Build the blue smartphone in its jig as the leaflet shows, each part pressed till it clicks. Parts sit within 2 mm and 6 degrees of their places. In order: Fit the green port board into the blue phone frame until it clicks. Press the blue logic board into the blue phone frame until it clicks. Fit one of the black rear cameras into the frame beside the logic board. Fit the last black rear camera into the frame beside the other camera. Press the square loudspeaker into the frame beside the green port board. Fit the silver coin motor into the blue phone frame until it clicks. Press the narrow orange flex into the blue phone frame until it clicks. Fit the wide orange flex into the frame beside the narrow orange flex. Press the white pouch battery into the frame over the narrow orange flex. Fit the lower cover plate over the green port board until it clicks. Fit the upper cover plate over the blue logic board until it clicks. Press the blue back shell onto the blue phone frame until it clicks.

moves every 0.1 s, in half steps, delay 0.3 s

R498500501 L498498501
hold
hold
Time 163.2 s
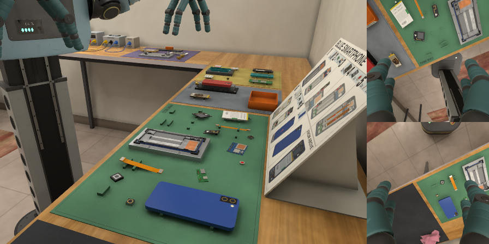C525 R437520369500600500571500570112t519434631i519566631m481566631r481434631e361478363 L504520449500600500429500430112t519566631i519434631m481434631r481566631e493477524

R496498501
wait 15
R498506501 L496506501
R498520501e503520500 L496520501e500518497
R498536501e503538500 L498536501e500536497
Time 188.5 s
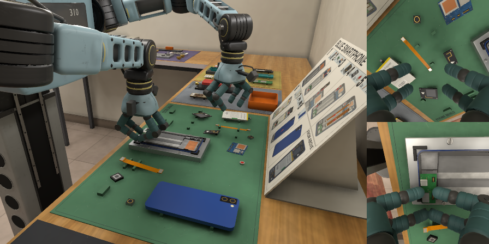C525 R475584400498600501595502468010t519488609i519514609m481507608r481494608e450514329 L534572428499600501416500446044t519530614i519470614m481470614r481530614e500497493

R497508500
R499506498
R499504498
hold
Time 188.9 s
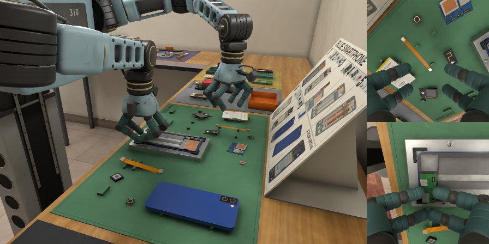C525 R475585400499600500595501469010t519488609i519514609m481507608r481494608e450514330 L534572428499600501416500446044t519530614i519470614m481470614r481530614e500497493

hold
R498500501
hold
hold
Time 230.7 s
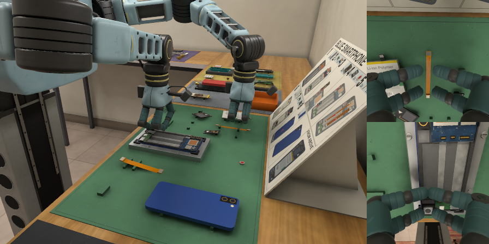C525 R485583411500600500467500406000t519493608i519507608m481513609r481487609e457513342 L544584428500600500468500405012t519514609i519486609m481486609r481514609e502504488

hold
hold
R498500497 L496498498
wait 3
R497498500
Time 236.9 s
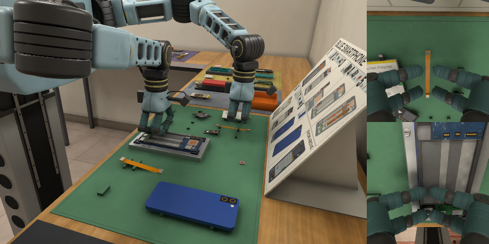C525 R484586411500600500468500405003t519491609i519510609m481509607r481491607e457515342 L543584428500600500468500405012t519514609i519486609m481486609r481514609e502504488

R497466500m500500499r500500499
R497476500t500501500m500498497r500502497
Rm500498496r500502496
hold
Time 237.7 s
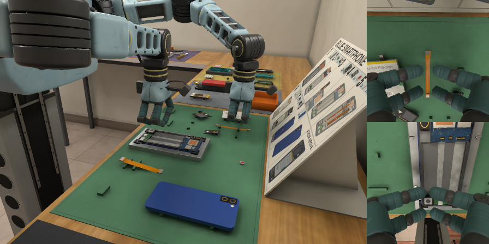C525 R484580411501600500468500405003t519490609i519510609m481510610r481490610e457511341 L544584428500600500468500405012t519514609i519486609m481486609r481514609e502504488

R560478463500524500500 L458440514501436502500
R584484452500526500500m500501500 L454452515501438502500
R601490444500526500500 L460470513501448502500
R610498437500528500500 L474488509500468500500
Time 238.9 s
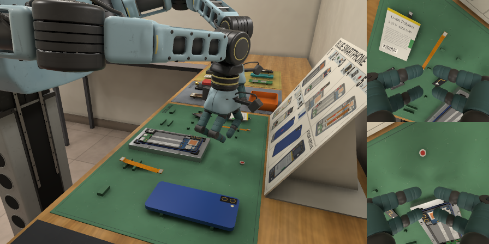C525 R523578390498600501435499424015t519484609i519516609m481515609r481484609e461514349 L535573431500600500519500402012t519514609i519486609m481486609r481514609e500495495

hold
hold
hold
R498510501500502497500
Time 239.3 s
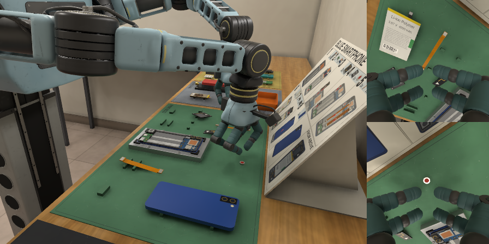C525 R533583385499600500425499434015t519484609i519516609m481515609r481484609e463518357 L535573431500600500519500402012t519514609i519486609m481486609r481514609e500495495

R498522501
R497526502
R496524501
R497518500
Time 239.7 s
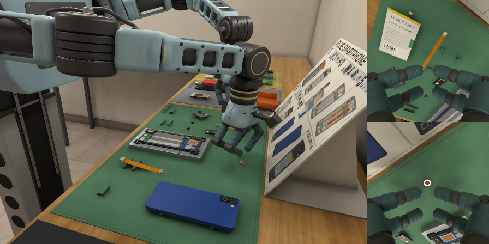C525 R534584384500600500424500435015t519484609i519516609m481515609r481484609e463518357 L535573431500600500519500402012t519514609i519486609m481486609r481514609e500495495

R497516500
R497512500
R496508498
R496504498
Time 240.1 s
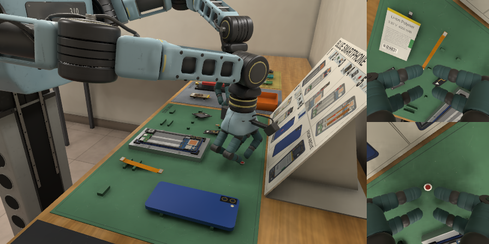C525 R534588385500600500424500435015t519484609i519516609m481515609r481484609e463520357 L535573431500600500519500402012t519514609i519486609m481486609r481514609e500495495

hold
hold
hold
Rt500505500i500495500m500495500r500505500 L499496506
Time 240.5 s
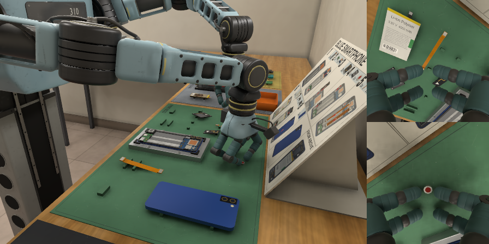C525 R534590385500600500424500435015t519484609i519516609m481515609r481484609e463521358 L535573431500600500519500402012t519514609i519486609m481486609r481514609e500495495

L502494513
Rt500505500i500495500m500495500r500505500 L506494525
Rt500505500i500495500m500495500r500505500 L508498534499500498500
Rt500505500i500495500m500495500r500505500 L508500531
Rt500505500i500495500m500495500r500505500 L505502524
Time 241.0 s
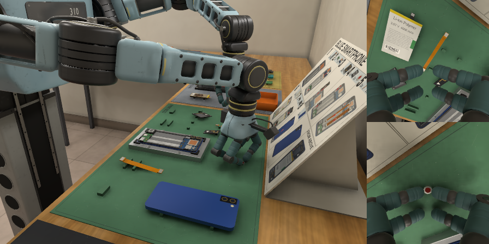C525 R534590385500600500424500435007t519488609i519512609m481512609r481488609e462521358 L536573432500600500519500402012t519514609i519486609m481486609r481514609e499495495

R497500500t500501499i500499499m500499499r500500499 L502502513
Rt500502497i500496496m500498497r500502497
Rt500504495i500493493m500495495r500505495
Rt500505496i500491494m500494495r500507495
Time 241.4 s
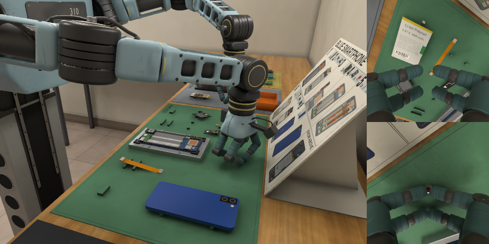C525 R534590385501600500424500435002t519492611i519510610m481507609r481493609e463521358 L537573437500600499519499402012t519514609i519486609m481486609r481514609e498495500

hold
hold
hold
hold
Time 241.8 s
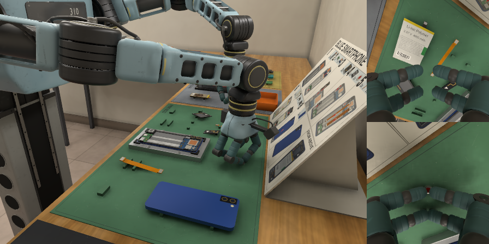C525 R534590385501600500424500435002t519491609i519510609m481506607r481494607e463521358 L537573438500600500519500402012t519514609i519486609m481486609r481514609e498495500

R496494498
R496488498
R496480498
R494476502500498500500
R483468508500492500500
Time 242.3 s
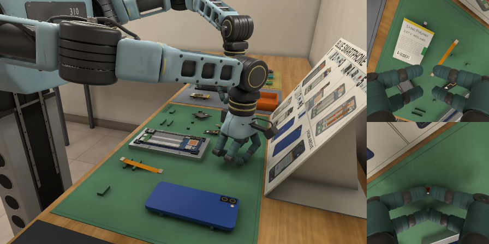C525 R534590385501600500424500435002t519491609i519509609m481506607r481494607e463521358 L537573438500600500519500402012t519514609i519486609m481486609r481514609e498495500

R469460518500482500500
R447456532500472500500
R425456546500464500500
R404464559501462502500
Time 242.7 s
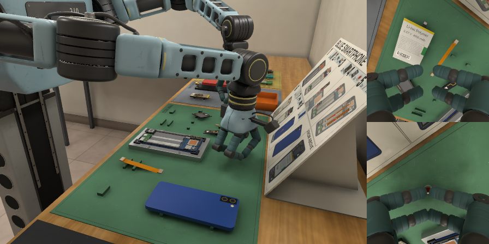C525 R533586385501600500425500434002t519491609i519509610m481506607r481494607e462519356 L537573438500600500519500402012t519514609i519486609m481486609r481514609e498495500

R395474566501460502500
R393488568501460502500
R402500563500460503500e494488489
R420512550500464503500
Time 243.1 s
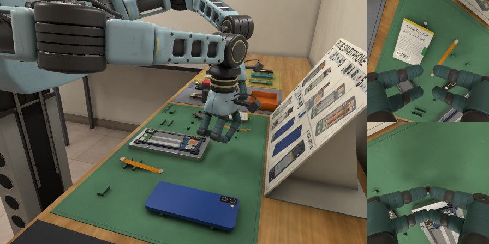C525 R522579393501600500440501420002t519491609i519509610m481506607r481494607e460514347 L537573438500600500519500402012t519514609i519486609m481486609r481514609e498495500

R440520537501472504500
R466524521501482502500
R484524509501492502500
R494520502i500491493
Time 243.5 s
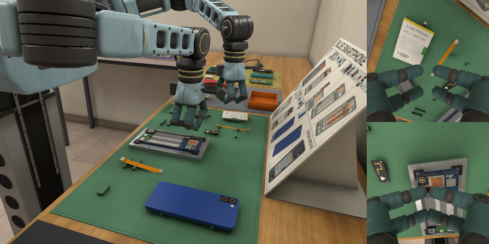C525 R505578404501600499460500408002t519491609i519509610m481506607r481494607e458511344 L537573438500600500519500402012t519514609i519486609m481486609r481514609e498496500

R497514500
R497508500
hold
hold
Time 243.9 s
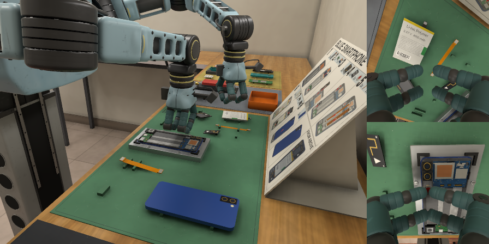C525 R501582407500600500468500405002t519491609i519509610m481506607r481494607e458513344 L537573438500600500519500402012t519514609i519486609m481486609r481514609e498496500

hold
R499502498499500498500
R500504500498500494500
R500508500
R497508500
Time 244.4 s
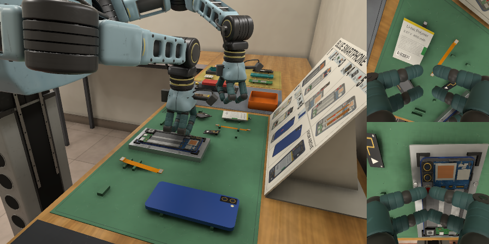C525 R500584407500600500468500405002t519491609i519509610m481506607r481494607e459514344 L537573438500600500519500402012t519514609i519486609m481486609r481514609e498496500

R497508500
hold
hold
hold
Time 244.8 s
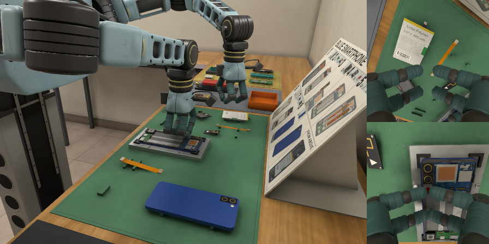C525 R501585407503600499468500405002t519491609i519509610m481506607r481494607e459514344 L537573438500600500519500402012t519514609i519486609m481486609r481514609e498496500

Rt500504497i500493494m500496497r500504497
Rt500501499i500497498m500499499r500501499
Rt500499500i500501500m500501500r500499500
Rt500497500i500504500m500503500r500497500
Rt500494500i500506500m500505500r500495500
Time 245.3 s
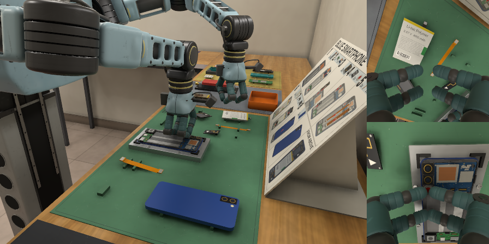C525 R501586407503600499468500405002t519491609i519509610m481506607r481494607e459514344 L537573438500600500519500402012t519514609i519486609m481486609r481514609e498496500

Rm500507501r500494501
Rr500494501
Rm500504501r500496501
hold
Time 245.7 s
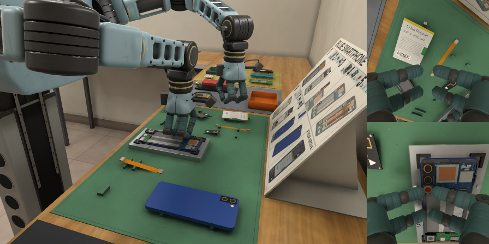C525 R501586407503600499468500405010t519487609i519513610m481510608r481490607e459514344 L537573438500600500519500402012t519514609i519486609m481486609r481514609e498496500

R497494500r500499501
R497492500
R499488498
R499488498
hold
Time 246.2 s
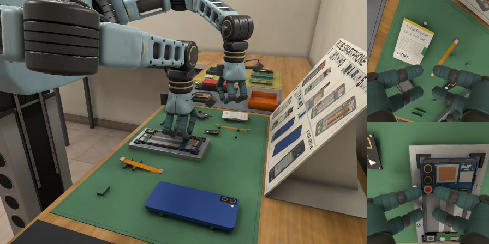C525 R501586407503600499468500405014t519485609i519515610m481514609r481486608e459514344 L537573438500600500519500402012t519514609i519486609m481486609r481514609e498496500

hold
hold
R496498501501500504500t500505500i500494499m500495500r500505500
R494496499503500510500
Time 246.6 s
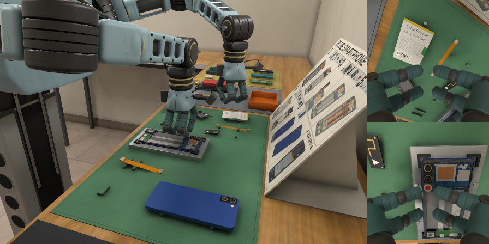C525 R501584407503600499468500405014t519485609i519515610m481514609r481485609e459513344 L537573438500600500519500402012t519514609i519486609m481486609r481514609e498496500

R493496500505500516500t500505500r500505500
R493496500507500520500t500505500i500495500m500495500r500505500
R493498500509502518500t500505500i500495500m500495500r500505500
R494498499506502515500t500505500i500495500r500505500
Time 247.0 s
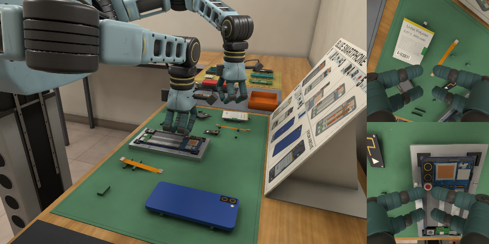C525 R500583407499600500468500405005t519489609i519511609m481511609r481489609e459514344 L537573438500600500519500402012t519514609i519486609m481486609r481514609e498496500

R494504499504500509500t500501499i500499499m500499499r500502499
R497508500t500502498i500497498m500497498r500503498
R497512500t500502498m500497498
R499512498r500503498
